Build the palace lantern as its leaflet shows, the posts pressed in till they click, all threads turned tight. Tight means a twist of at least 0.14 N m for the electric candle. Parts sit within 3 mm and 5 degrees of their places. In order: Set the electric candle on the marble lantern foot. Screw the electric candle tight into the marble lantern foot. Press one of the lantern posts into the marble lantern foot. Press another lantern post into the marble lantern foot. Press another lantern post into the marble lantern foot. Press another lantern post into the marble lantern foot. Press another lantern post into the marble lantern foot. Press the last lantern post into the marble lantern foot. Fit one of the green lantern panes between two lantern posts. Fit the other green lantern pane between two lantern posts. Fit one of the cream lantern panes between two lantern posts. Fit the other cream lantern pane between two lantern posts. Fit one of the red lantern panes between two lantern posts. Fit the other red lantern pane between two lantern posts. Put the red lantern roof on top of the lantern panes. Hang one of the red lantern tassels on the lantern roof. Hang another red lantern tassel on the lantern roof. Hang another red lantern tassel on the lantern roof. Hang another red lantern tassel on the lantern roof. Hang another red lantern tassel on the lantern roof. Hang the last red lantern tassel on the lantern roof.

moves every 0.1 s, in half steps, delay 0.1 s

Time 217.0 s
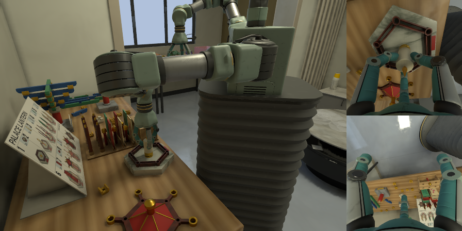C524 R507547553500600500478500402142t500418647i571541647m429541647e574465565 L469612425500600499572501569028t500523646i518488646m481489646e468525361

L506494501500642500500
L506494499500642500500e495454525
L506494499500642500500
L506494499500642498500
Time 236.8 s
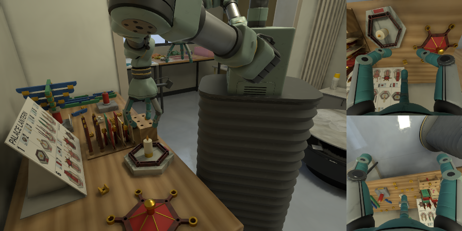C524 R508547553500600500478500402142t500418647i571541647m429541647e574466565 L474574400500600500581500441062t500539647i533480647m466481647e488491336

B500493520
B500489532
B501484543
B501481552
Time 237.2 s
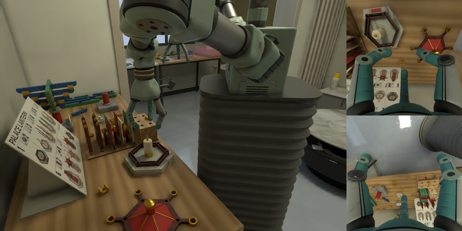C524 R501547551500600500484500401142t500418647i571541647m429541647e568466567 L477574397500600500585500447062t500539647i533480647m466481647e494490334

B501478561
B501476569
B502473576
B503471581
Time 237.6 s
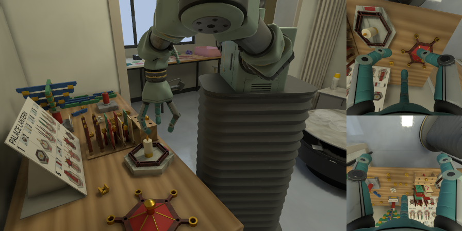C524 R484547546500600500502500400142t500418647i571541647m429541647e549466572 L487574389500600500593500462062t500539647i533480647m466481647e513491330

B503470584
B502469586
B502469587
L504498501 B502469586
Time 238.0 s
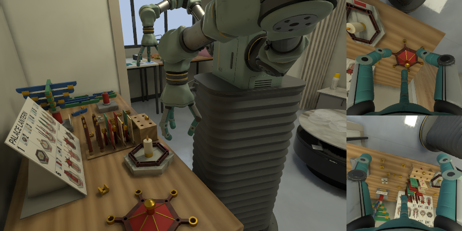C524 R463548533500600500525500403142t500418647i571541647m429541647e520466574 L502574382500600500599500485062t500539647i533480647m466481647e541491331

B503470584
B502471579
B502474574
B502476567
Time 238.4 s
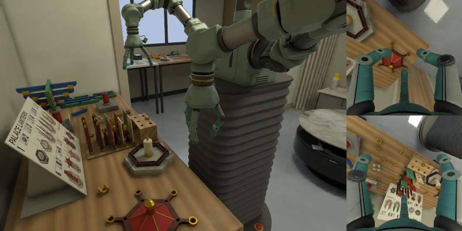C524 R446548517500600500546500411142t500418647i571541647m429541647e492466569 L519574379500600500600500508062t500539647i533480647m466481647e569491337

B502479559
B501482550
B500486540
B500490529
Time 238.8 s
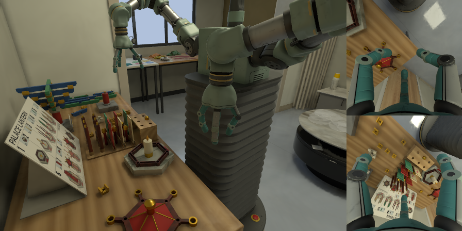C524 R436548503500600500560500420142t500418647i571541647m429541647e472466562 L530574378500600500597500523062t500539647i533480647m466481647e587491346

B500494517
hold
hold
hold
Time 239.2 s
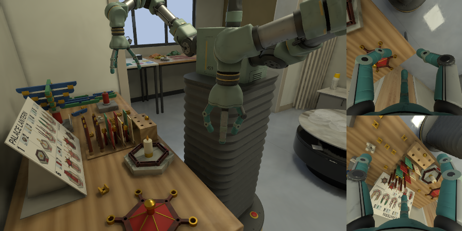C524 R434547499500600500563500422142t500418647i571541647m429541647e466466558 L533574378500600500596500528062t500539647i533480647m466481647e593491350

hold
hold
hold
hold
R500498506500502500500
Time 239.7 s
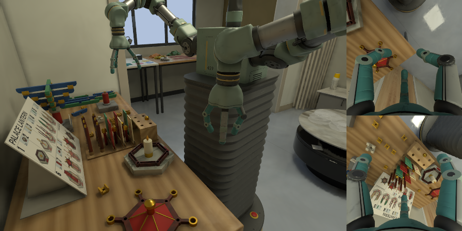C524 R434547499500600500563500422142t500418647i571541647m429541647e466466558 L533574378500600500596500527062t500539647i533480647m466481647e593491350

R499498513499504501500
R494498523497506500500
R492498534496510501500
R489498542494512500500
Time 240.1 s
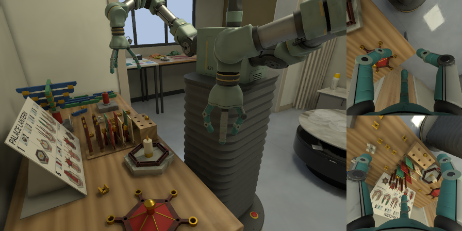C524 R434548500500600499562499421142t500418647i571541647m429541647e466466560 L533574378500600500596500527062t500539647i533480647m466481647e593491350

R489502551493514501500
R489506557492516500500e512538557
R489512562490518499500e513546564
R490518564489520497500e513556566
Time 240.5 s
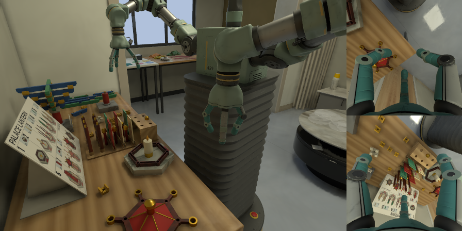C524 R432548508500600495556496417142t500418647i571541647m429541647e469470568 L533574378500600500596500527062t500539647i533480647m466481647e593491350

R492526562489520497500e513562566
R495536559489520494500e510570564
R497546554487518493500e506582562
R502554544486516489500e502592558
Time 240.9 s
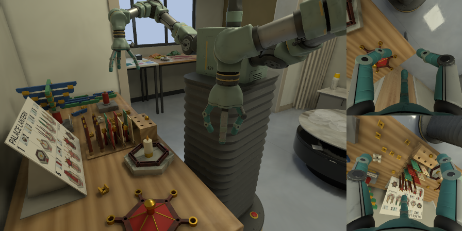C524 R430552517501599489547490412142t500418647i571541647m429541647e472479579 L533574378500600500596500527062t500539647i533480647m466481647e593491350

R504562533486512489500e496604552
R509570517484510487500e490608541
R511574500486506486500e482614530
R514576483486500486500e473616516
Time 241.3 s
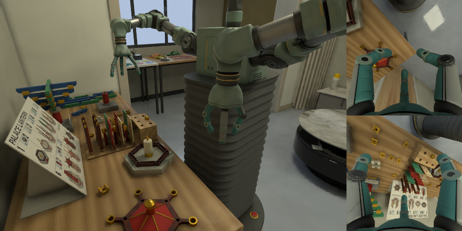C524 R430561523505598480539480410142t500418647i571541647m429541647e472495588 L533574378500600500596500527062t500539647i533480647m466481647e593491350

R514576466487496487500e463616500
R515574448489490489500e455614486
R515570433491486489500e446608472
R517562421493482490500e440602455
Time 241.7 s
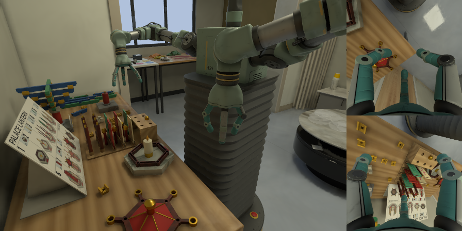C524 R432574519513595473537470412142t500418647i571541647m429541647e468512590 L533574378500600500596500527062t500539647i533480647m466481647e593491350

R515552411496478493500e436590442 Le497500500
R516542404499476496500e433576434
R515532400500474500500e430562420
R514524395503470503500e426546407
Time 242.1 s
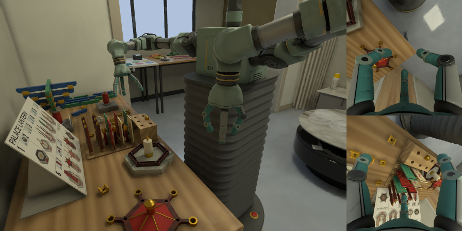C524 R434583506521594471544465418142t500418647i571541647m429541647e459526583 L533574378500600500596500527062t500539647i533480647m466481647e593490350

R512514400507470507500e430526406
R509504405510470510500e434512404
R508496412511472514500e440498404
R504490419511472517500e446484407
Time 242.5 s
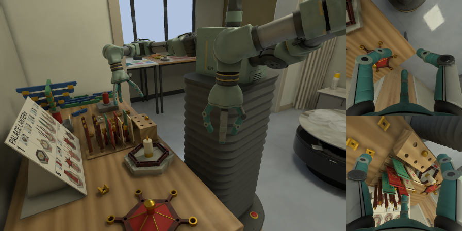C524 R436587490523595478558468425142t500418647i571541647m429541647e448532569 L533574378500600500596500527062t500539647i533480647m466481647e593490350

R502484429511474517500e453472411
R498480436513476518500e459468414
R497476446513480518500e466464421
R494476455514482520500e470462425
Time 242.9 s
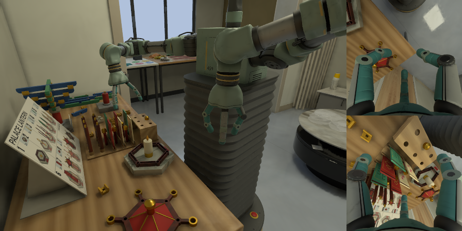C524 R436585479517598487571479433142t500418647i571541647m429541647e441529555 L533574378500600500596500527062t500539647i533480647m466481647e593491350

R493476462511484520500e478462434
R493476468511486520500e483460444
R493478473510488516500e487464453
R494482480509492514500e490470459
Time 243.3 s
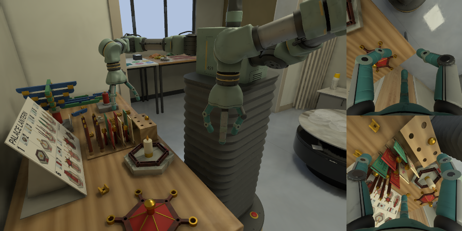C524 R434582472508600495579491439142t500418647i571541647m429541647e437523545 L533574378500600500596500527062t500539647i533480647m466481647e593490350

R494484486507494510500
R497486492506496508500
hold
hold
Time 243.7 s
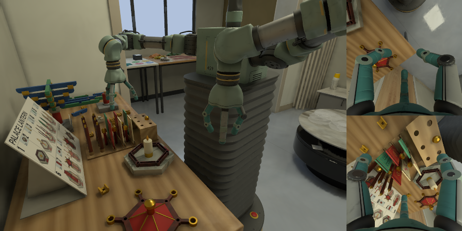C524 R433580469501600500581499442142t500418647i571541647m429541647e435519540 L533574378500600500596500527062t500539647i533480647m466481647e593490350

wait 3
R501496501
R503496503
hold
R504496501
hold
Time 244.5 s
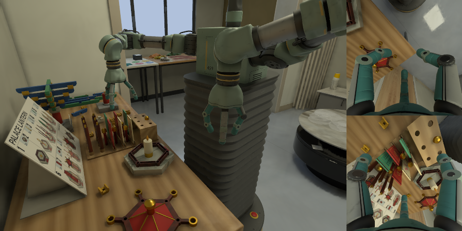C524 R433579469500600500582500442142t500418647i571541647m429541647e435518539 L533574378500600500596500527062t500539647i533480647m466481647e593490350

hold
R487496479500490500500t500508500i493496500m507496500
R471496458500478500500t500512500i490494500m510494500
R454498432500466500500t500511500i490494500m510494500
R446498418500460500500t500509499i491495499m509495499
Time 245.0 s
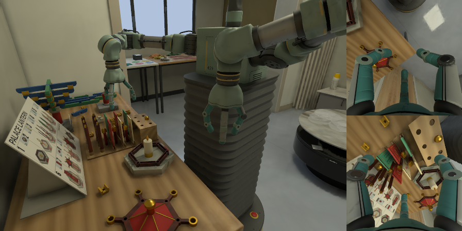C524 R431579467500600500584500445133t500425647i564537647m436537647e435518537 L533574378500600500596500527062t500539647i533480647m466481647e593490350

R440498410499456501500t500506500i491495500m509495500
R439500408499456501500t500505500i490495500m509495500
R440512413499454501500t500505500i490494500m510494500
R446526421499456501500t500507500i490494500m510494500
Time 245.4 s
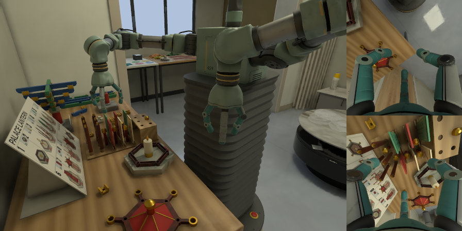C524 R422579453500600500594500466110t500435647i553531647m447531647e433516523 L533574378500600500596500527062t500539647i533480647m466481647e593490350

R460544441499462501500t500508500i490494500m510494500
R476554465499470501500t500508500i490494500m510494500
R490546484t500508500i490494500m510494500
Rt500508500i490494500m510494500
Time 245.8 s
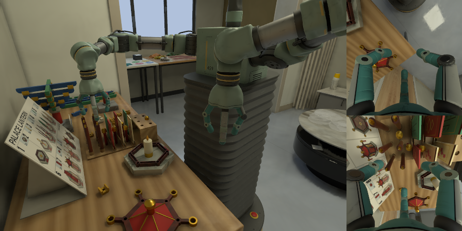C524 R415585442501600500599499487086t500444647i541524647m458524647e433519510 L533574378500600500596500527062t500539647i533480647m466481647e593490350

Rt500509500i489494500m511494500
Rt500511500i489494500m511494500
Rt500512500i495497500m506497500
Rt500512500i495497500m505497500
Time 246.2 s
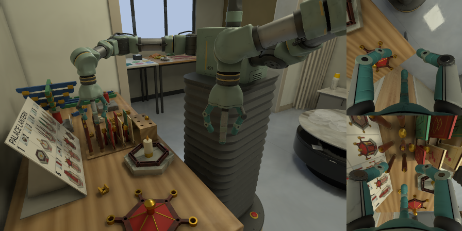C524 R414589442500600500600500491060t500455647i529517647m470517647e433521509 L533574378500600500596500527062t500539647i533480647m466481647e593490350

Rt500512500m503498500
Rt500504499i494496498m506496498
Rt500513496i481489492m519489492
Rt500503499i497498499m503499499
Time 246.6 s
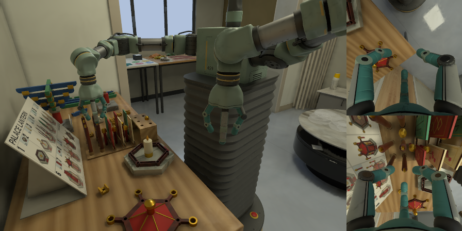C524 R414589441500600500600500491042t500468647i524514647m476514647e433521509 L533574378500600500596500527062t500539647i533480647m466481647e593490350

R501514501t500510498i492495497m508495497
R501542501t500500502i502501504m498501504
R503560503t500501502i501501503m499500503
R503556503t500501502i501501503m499501503
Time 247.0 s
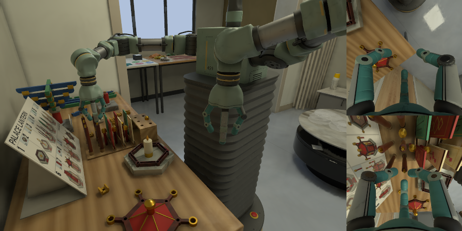C524 R414591441500600500600500491022t500477645i515508644m485508644e433522509 L533574378500600500596500527062t500539647i533480647m466481647e593490350

R500538503t500504501i497499501m503499501
R501518501501500501500t500505500i496498500m504498500
Rt500505500i495497500m505497500
Rt500506500i495497500m505497500
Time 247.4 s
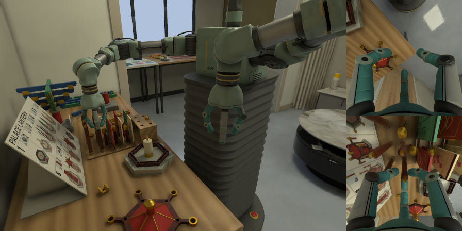C524 R414598442500600500600500491021t500479647i514509647m486509647e433527509 L533574378500600500596500527062t500539647i533480647m466481647e593490350

R503498503500500500500t500505500i496497500m505497500
Ri495497500m505497500
R500486503t500511494i486491491m514492491
R500466503t500522487i473484478m527484478
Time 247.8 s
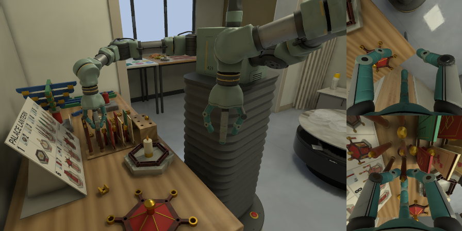C524 R414599442500600501600500491013t500483647i511507648m489507648e434527508 L533574378500600500596500527062t500539647i533480647m466481647e593490350

R500438503t500531479i464479465m535479465
R501416501t500530480i466480467m534480467
R504402501m533481468
R504396501
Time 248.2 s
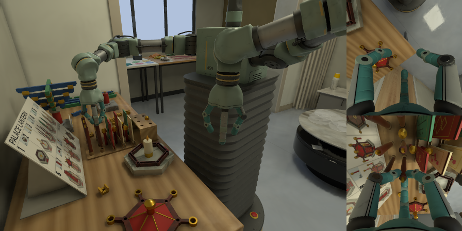C524 R414592442500600500600500491008t500485646i509506646m491506646e433523509 L533574378500600500596500527062t500539647i533480647m466481647e593490350

R504388501m532480469
R503378500
R524388496
R564416487500498500500
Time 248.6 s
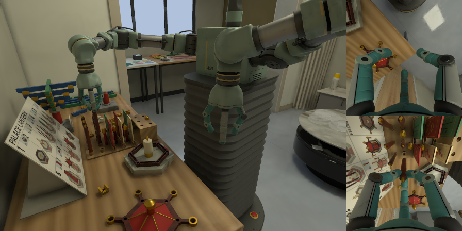C524 R414575442500600500600500491008t500485646i509506646m491506646e434513510 L533574378500600500596500527062t500539647i533480647m466481647e593490350

R603452478
R627478474500496500500
R636490471
R638496471
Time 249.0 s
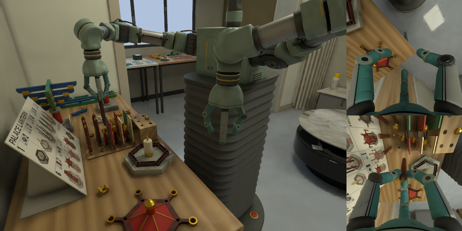C524 R426565439499600500600501492008t500485646i509506646m491506646e435507509 L533574378500600500596500527062t500539647i533480647m466481647e593490350

R640498470501496499500
R641498471
R640500472
R640506472499498499500i468478468
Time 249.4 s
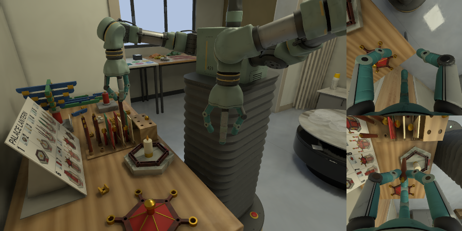C524 R448564434499600501600501494008t500485646i509506646m491506646e436507503 L533574378500600500596500527062t500539647i533480647m466481647e593490350

R636518474499496499500
R630534474
R616558477
R597584481499498499500
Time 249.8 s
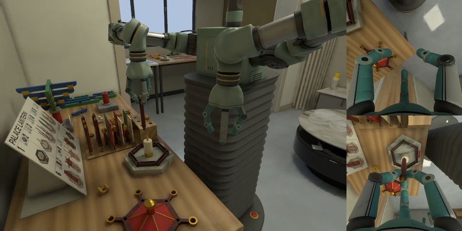C524 R469567429499600501600501495008t500485646i509506646m492506646e438509492 L533574378500600500596500527062t500539647i533480647m466481647e593490350

R571598488
R542600494499498499500
R521578498
R508548503500498500500
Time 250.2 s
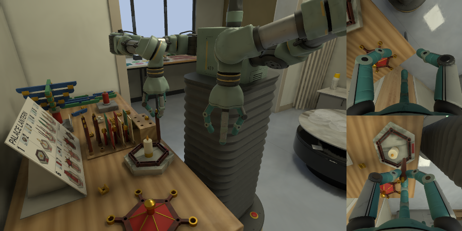C524 R482581426500600500600500496008t500485646i509506646m492506646e441519482 L533574378500600500596500527062t500539647i533480647m466481647e593490350

hold
hold
hold
hold
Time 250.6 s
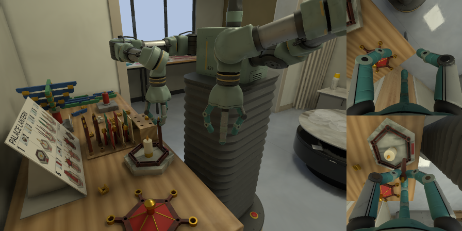C524 R483587426500600500600500497008t500485646i509506646m492506646e441524481 L533574378500600500596500527062t500539647i533480647m466481647e593490350

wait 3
R499498504
Rm531479469
hold
hold
R517500503500500503500
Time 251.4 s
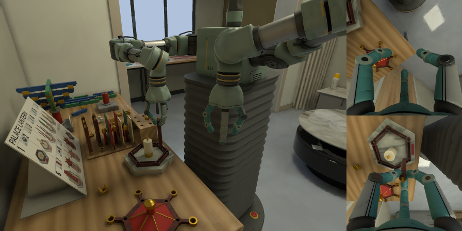C524 R483587426500600501600500497008t500485646i509506646m491505646e441524482 L533574378500600500596500527062t500539647i533480647m466481647e593490350

R534504503501500507500
R544508504
R540508503
R527508504
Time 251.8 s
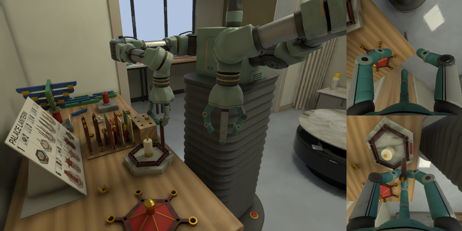C524 R487588426497600501600503497008t500485646i509506646m491505646e442524478 L533574378500600500596500527062t500539647i533480647m466481647e593490350

R514508503
R504512504
R500514503
R500520503
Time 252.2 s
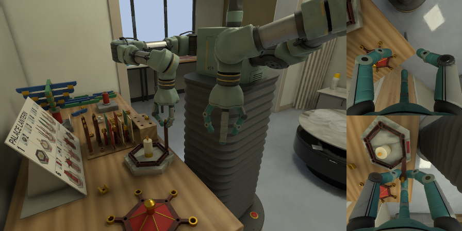C524 R490590426497600501600503497008t500485646i509506646m491505646e444525476 L533574378500600500596500527062t500539647i533480647m466481647e593490350

R501524501i468477468
R503530503
R501532504
R500524503
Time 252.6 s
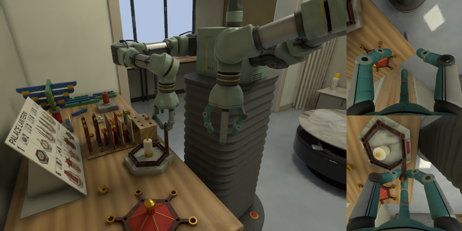C524 R490594426497600501600503497008t500484646i509505646m491505646e444528476 L533574378500600500596500527062t500539647i533480647m466481647e593490350

hold
R499504504i467481468m533481469
R499492504
R499488504
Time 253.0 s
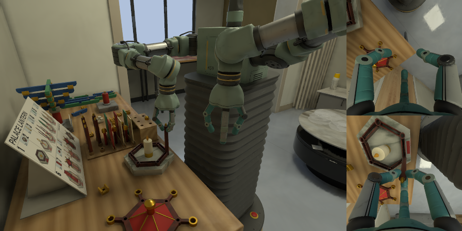C524 R490594426496600501600504497008t500484646i509505645m492505645e444529476 L534574378500600500596500527062t500539647i533480647m466481647e593490350

hold
hold
hold
hold
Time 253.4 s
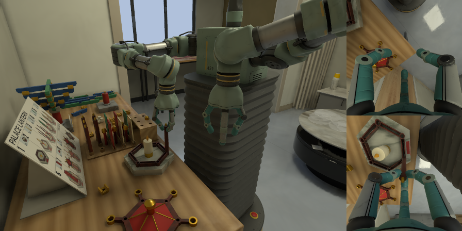C524 R490594426497600502600503497008t500484646i509506646m492506646e444528476 L533574378500600500596500527062t500539647i533480647m466481647e593490350

hold
R500492503t500516492i481488487m519489487
R500494503t500499500i499500500m501500500
R500490503t500498500i501501500m499501500
R500482503t500497500i502501500m498501500
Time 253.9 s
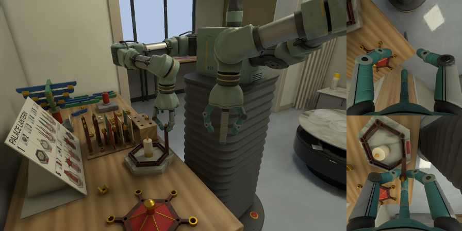C524 R490594426497600501600503497012t500483646i510507647m490506647e444528476 L533574378500600500596500527062t500539647i533480647m466481647e593490350

R499458504t500497500i502501499m498501499
R494432503t500493500i509504499m490505499
R472410506t500491500i513506499m485507499
R443404509t500494500i511505500m488506500
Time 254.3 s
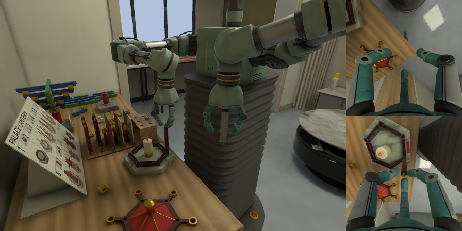C524 R489587426497600501600503497023t500477646i515509646m485509646e443525476 L533574378500600500596500527062t500539647i533480647m466481647e593490350

R407424515500500497500i506503501m494503501
R381452518
R363478519
R356492521
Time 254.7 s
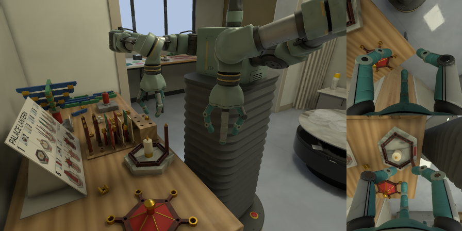C524 R475576428498600501600502497039t500473646i524513646m476514646e440515485 L533574378500600500596500527062t500539647i533480647m466481647e593490350

R353496521
R354498519500500500500
R356498521
R354498519499500499500
